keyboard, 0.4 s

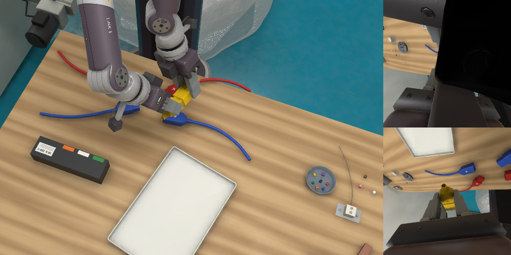R 1 967 535, 55 82 18, -74 38 55, 33. L 46 977 589, 30 93 -23, -75 38 55, 33. Camera 1163, 5 90 44, 100 -5 0

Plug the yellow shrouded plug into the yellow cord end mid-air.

R> x10 L> a3 s3 x10
